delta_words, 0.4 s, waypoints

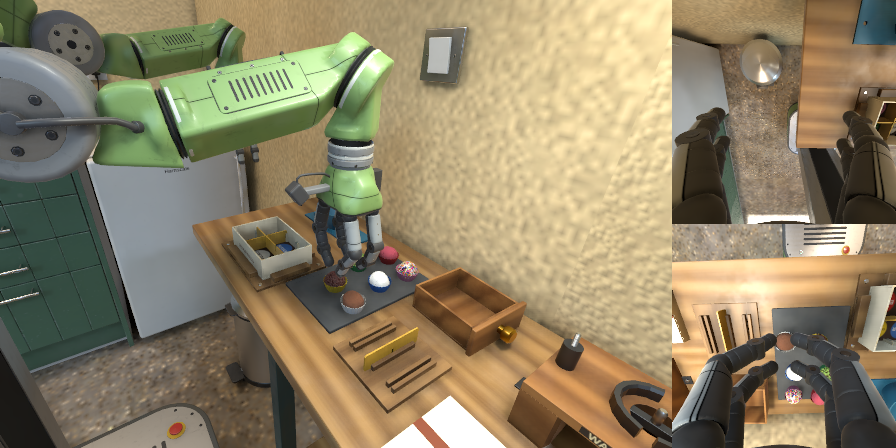R 21 275 431, 0 100 1, -56 -1 83, 14, tips 18 -15 146, 18 15 147, -18 15 147, -18 -15 147. L -249 230 870, 1 100 0, 56 -1 -83, 126, tips 18 74 147, 18 -74 147, -18 -74 147, -18 74 147. Base. Camera 388, 1 45 89, 100 -3 0

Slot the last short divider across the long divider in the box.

R right 58 down 17 near 72 tipaway 0 close 1t500501500i500500500m500500500r500500500 L right 0 tipaway 0 B500500500
